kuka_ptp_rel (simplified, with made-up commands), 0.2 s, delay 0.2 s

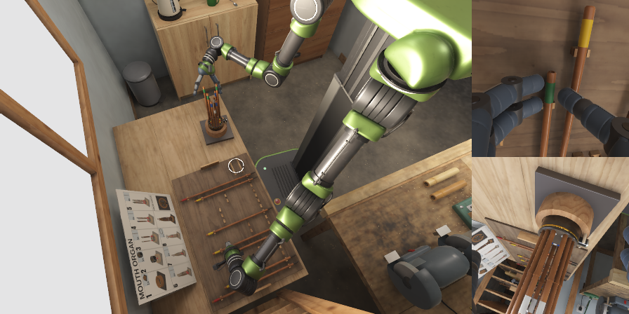R joints 49 6 92 72 -92 133, 464 -377 937, 18 66 -73, -90 -19 -39, 126, tips 0 -75 146, 12 74 147, -12 74 147. L joints 34 33 41 44 -99 60, 558 417 804, 2 -19 -98, 11 -98 19, 13, tips 0 16 146, 12 -14 146, -12 -14 146. Torso joints 693. Base. Camera 559 502 1911, -12 -43 -90, -96 28 0

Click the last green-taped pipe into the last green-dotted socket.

L: PTP_REL {A1 0.03, A2 0.20, A3 -0.75, A4 -0.05, A5 0.37, A6 -0.41}
L: GRIP(12.9)
